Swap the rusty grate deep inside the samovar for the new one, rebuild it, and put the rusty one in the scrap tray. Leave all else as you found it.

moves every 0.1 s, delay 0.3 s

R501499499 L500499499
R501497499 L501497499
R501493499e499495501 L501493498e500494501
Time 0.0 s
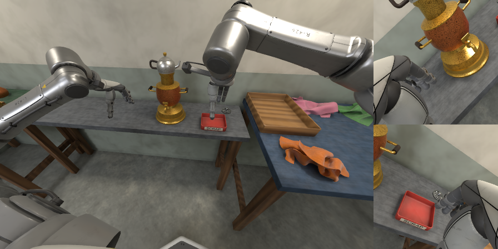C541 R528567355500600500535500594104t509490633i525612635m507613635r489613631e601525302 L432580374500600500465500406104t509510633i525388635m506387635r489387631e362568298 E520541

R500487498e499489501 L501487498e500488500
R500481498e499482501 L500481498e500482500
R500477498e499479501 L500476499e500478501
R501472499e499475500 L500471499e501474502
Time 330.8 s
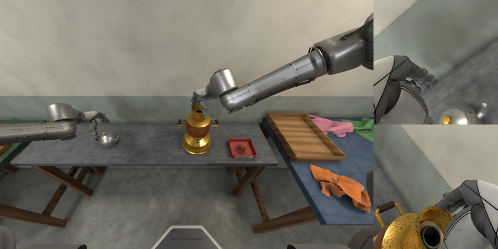C546 R519606377500600502458498591063t512509634i525588636m507588635r488581631e602513319 L383638380500600500496500400104t509510633i525389635m507387635r488387632e355546280 E500546

Rt498509500i499494500m500497500 L501503499
Rt500500501i500499500m500499500r499500500 L501512499
R501500499500499500500t500499500i500501500m500501500 L502523499
Rr499501500 L502534499
Rt500501500i500501500m500501500r500502500 L501539498
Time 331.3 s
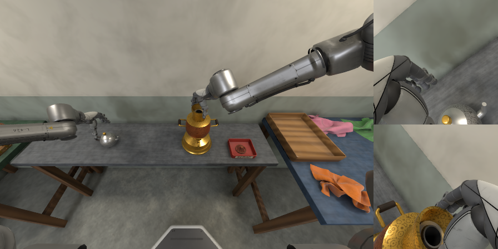C546 R519606377500600502458498591064t512508634i525588636m507588635r489582631e602513320 L383639380500600500496500400104t509510633i525389635m507387635r488387632e355546280 E500546

R501499499t500500499i500501500m500501500 L501537498
Rt499496500i500505500m500505500r500505500 L501531498
Rt499492500i500511500m500510500r500512500 L501525499
R501495499t498490500i499513500m500513500r500518500e496495500 L501517499
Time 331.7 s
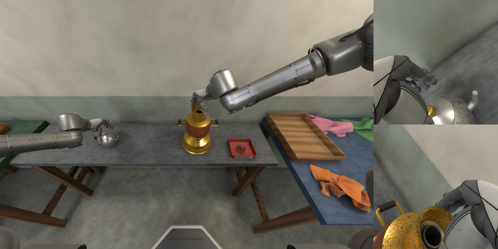C546 R519606377500600502457498590068t511506634i526590636m507590635r488583631e602514319 L383655379500600500496500400104t509510633i525389635m506387635r488387632e356558283 E500546

R501488499t499491500i499512500m500512500r500518500e496488497
R503476498500501501500t499496500r500512500e497480492
R506463498t500499500
R519463496500500500500t500502500
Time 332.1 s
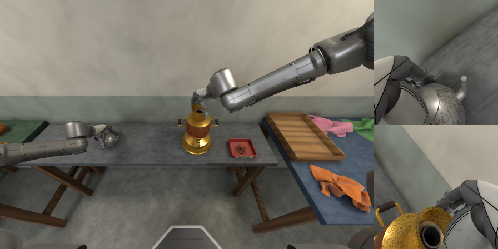C546 R519604377500600502457498590092t510496634i525604636m507603635r488601631e601511319 L383663379500600500496500400104t509510633i525389635m506387635r488387632e357565283 E500546

R537473493
R551485491499499499500 L501499499
R557490491499499500500
R556491491499498500500e537499468
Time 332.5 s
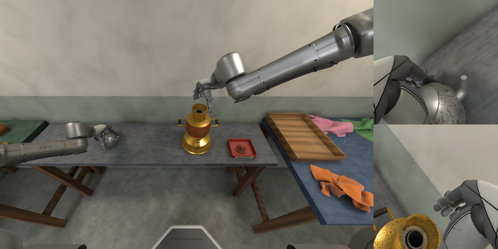C546 R526591376499600502458498590095t510496634i525607636m507606635r488606631e607501310 L383663379500600500496500400104t509510633i525389635m506387635r488387632e357565283 E500546

R555491491e535502467
R554491491499499499500e535506466
R555491490499499499500e532507465
R554491491499499499500e529509466
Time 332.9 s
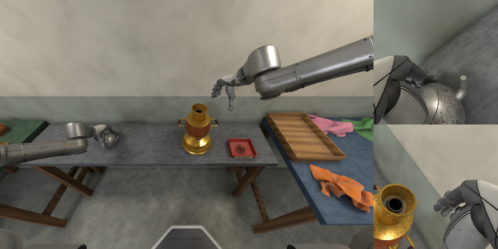C546 R548587372499600502456498590094t510496634i525607636m507606635r488606631e623501295 L383663380500600500496500400104t509510633i525389635m506387635r488387632e357565283 E500546

R551492491499499499500e524508468
R542494492499499499500e517505475
R531495495
R518496497
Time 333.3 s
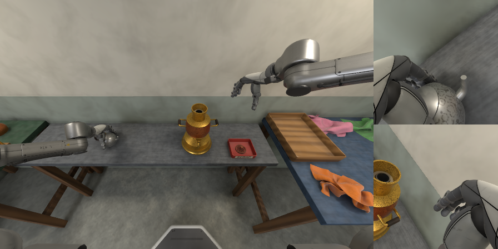C546 R570584368500600501454499589094t510496634i525607636m507606635r488606631e635504280 L383663380500600500496500400104t509510633i525389635m507387635r488387632e357565284 E500546

hold
hold
R500499499
hold
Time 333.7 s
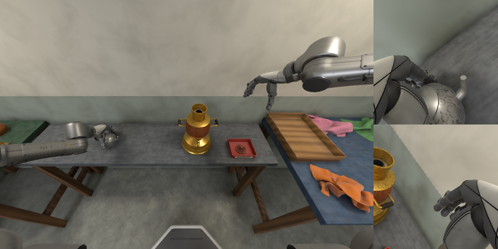C546 R579583367500600500454500589094t510496634i525607636m507606635r488606631e639506274 L383663380500600500496500400104t509510633i525389635m507387635r488387632e357565284 E500546

Lt501495501i500502500m500503500r500504500
Lt501494501i500503500m500505500r500505500
Lt501494500i500502500m500505500
Lt501496500i500498499m500505500r500504500
Lt501497500i500492498m500505500r500504500
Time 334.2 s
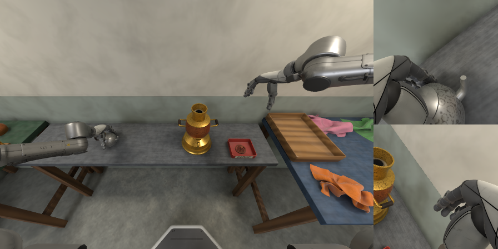C546 R579583367500600500454500589094t510496634i525607636m507606635r488606631e639505274 L383663380500600500496500400100t509507634i525392636m506389635r488389632e357565284 E500546

Lt500501500m500505500r500504500
Lm500505500r500505500
Lt500495501i500499500m500501500r500502500
Lt501484501i500506501m500504500
